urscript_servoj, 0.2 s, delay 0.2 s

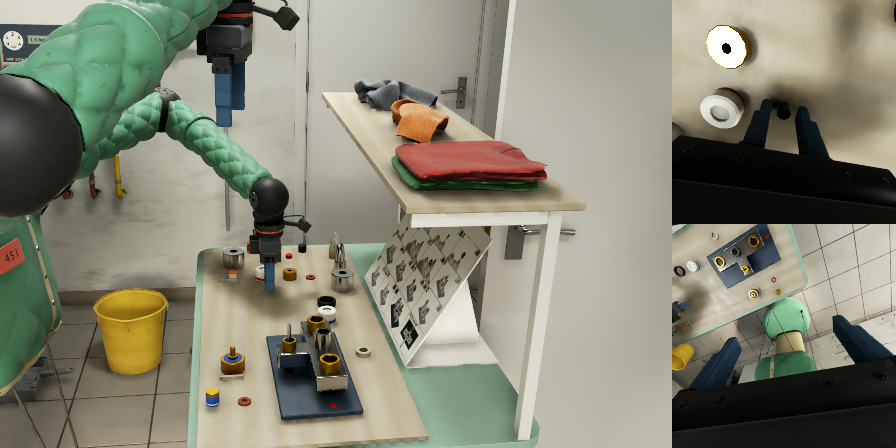R joints 127 40 -83 113 129 -105 80, 537 -96 1377, 0 0 -100, 0 -100 0, 110. L joints 109 79 -122 132 83 -77 62, 536 409 870, 0 0 -100, 17 -98 0, 30. Torso joints 620. Camera 712 -1147 1593, -2 94 -35, 100 3 3
servoj([2.2153, 0.6991, -1.4519, 1.9731, 2.2503, -1.8336, 1.3983]) # right
rq_move(0) # right
servoj([1.9054, 1.3866, -2.1349, 2.3003, 1.4487, -1.3513, 1.0866]) # left
rq_move(186) # left
set_torso([0.620])

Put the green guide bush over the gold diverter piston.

servoj([1.9057, 1.3881, -2.1342, 2.3014, 1.4495, -1.3523, 1.0861]) # left
rq_move(228) # left
